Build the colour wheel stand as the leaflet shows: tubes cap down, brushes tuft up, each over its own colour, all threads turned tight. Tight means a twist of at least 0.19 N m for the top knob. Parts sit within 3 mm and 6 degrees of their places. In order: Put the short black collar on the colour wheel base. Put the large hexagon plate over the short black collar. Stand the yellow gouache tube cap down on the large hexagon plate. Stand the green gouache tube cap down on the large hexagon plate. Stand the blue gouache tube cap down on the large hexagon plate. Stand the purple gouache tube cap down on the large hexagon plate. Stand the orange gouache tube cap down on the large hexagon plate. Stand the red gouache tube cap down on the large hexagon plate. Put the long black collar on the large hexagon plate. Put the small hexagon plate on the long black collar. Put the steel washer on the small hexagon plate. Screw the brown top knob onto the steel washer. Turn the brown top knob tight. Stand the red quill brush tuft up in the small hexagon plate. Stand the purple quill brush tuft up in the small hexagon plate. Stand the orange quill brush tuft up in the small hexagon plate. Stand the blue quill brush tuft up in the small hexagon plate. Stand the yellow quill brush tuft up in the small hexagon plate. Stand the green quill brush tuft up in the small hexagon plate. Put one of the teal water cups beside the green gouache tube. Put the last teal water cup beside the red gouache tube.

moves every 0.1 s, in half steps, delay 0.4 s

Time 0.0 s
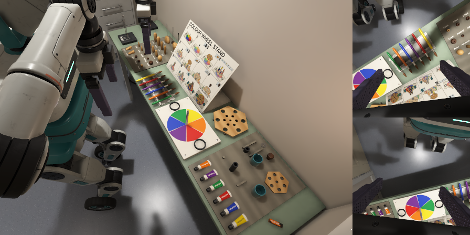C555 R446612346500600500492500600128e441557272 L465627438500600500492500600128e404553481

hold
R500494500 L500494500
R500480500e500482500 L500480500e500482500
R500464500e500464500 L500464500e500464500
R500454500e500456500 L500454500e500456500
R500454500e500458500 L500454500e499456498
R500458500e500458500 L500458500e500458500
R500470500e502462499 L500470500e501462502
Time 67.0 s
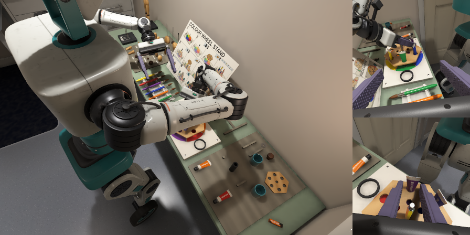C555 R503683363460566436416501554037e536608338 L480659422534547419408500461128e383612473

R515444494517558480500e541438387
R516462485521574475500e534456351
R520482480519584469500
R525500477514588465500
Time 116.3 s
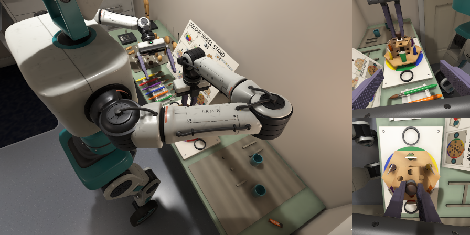C555 R511666376500600501597500523025e545585310 L480659422534547419408500461128e383612473

R499500498500606500500
R499500498500606500500
R499500498498606501500
R499500498500606503500e498498501
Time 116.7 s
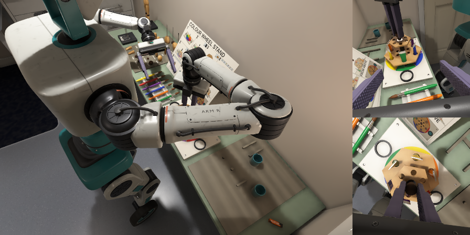C555 R511666376500600500584500446025e545586310 L480659422534547419408500461128e383612473

R499500498501604502500
R499500498500604500500
R499500498500606500500
R499500498500598500500
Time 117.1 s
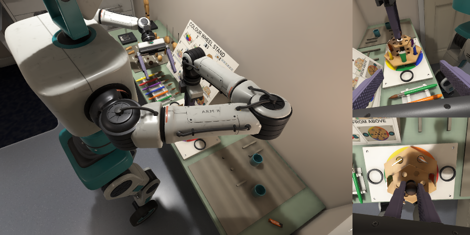C555 R511666376500600500519500402025e545586310 L480659422534547419408500461128e383612473

R500500500500560500500
R500500500500520500500
R500500500500504500500
hold
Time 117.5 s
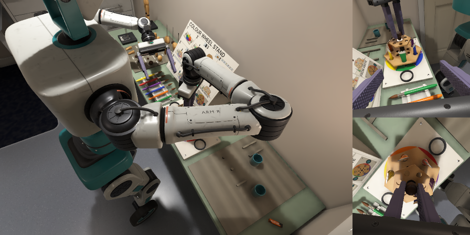C555 R511666376500600500443500418025e545586310 L480659422534547419408500461128e383612473

hold
R500500500500500500510
R500500500500500500509
hold
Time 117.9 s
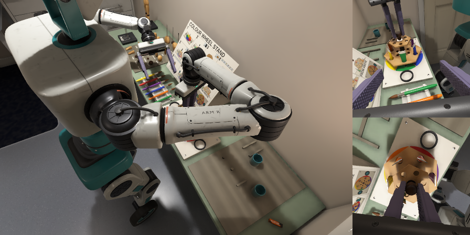C555 R511666376500600500430500429025e545587310 L480659422534547419408500461128e383612473

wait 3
R500500500500492500500
R500500500500450500500e500492500
R500500500500406500500
R500500500500388500500
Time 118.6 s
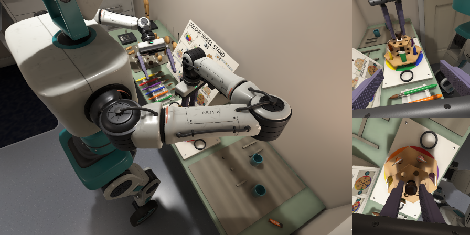C555 R511666376500600500430500429034e545587310 L480659422534547419408500461128e383612473

R500500500500384500500
R500500500500384500500e500494500
R500500500500384500500
R500500500500384500500
